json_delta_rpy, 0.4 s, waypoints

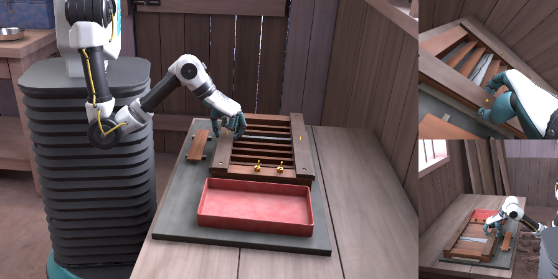R 402 -274 71, 2 -1 -100, 98 -22 2, 35, tips 15 20 125, 23 70 125, 6 70 125, -10 40 59, -21 40 53. Base. Camera 247 -1334 603, 9 88 -46, 100 -9 1

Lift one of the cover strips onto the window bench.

{"arm": {"position": {"x": 0.2, "y": 0.4, "z": 9.8}, "grip": 0.21, "thumb": {"thumb_x": 1.2, "thumb_y": 21.2, "thumb_z": -5.0}, "index": {"index_x": -1.0, "index_y": -11.3, "index_z": -2.7}, "middle": {"middle_x": -0.4, "middle_y": -10.3, "middle_z": -3.1}, "ring": {"ring_x": -0.1, "ring_y": 0.9, "ring_z": -1.4}, "little": {"little_x": 0.0, "little_y": 1.0, "little_z": -2.0}}}
